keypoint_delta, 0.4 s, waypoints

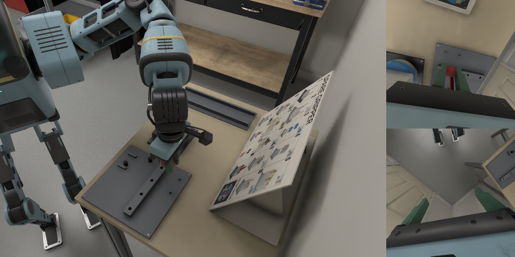R -496 368 273, 0 100 0, 88 0 47, 110. L -38 599 422, 0 100 -1, -48 -1 -88, 20. Base. Camera 1554, 2 74 68, 100 -3 0

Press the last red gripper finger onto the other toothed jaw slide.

R500500501500499499500500499 L507443612505499511496499493 B500500500
